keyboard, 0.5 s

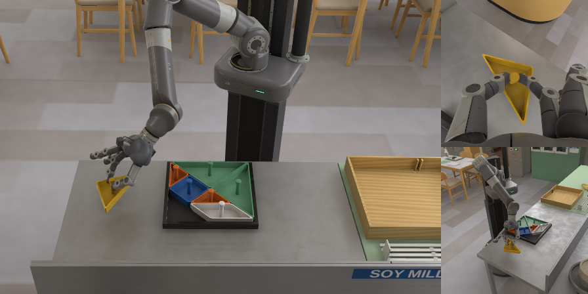R -304 1201 1323, -61 73 -31, -53 -8 84, 11, tips 0 -20 176, 30 113 167, 0 15 178, -30 111 167. Base. Camera 1301, 2 62 78, 100 -3 0

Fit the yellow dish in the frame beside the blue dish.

> d83 r6 s17 q26 x11 thumb 0 2 0 index 0 -3 2 middle 0 -1 0 ring 0 -7 5
